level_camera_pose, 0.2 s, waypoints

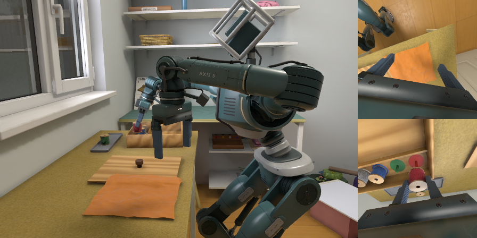R -203 300 1378, -38 93 0, 0 0 -100, 42. L -18 229 739, 0 100 0, -60 0 -80, 110. Base. Camera 410, 0 20 98, 100 2 0
R449575594462593500500500400042 L495557435500600500440500420110 B500500500

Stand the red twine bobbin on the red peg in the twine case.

R449578594462593500500500400032
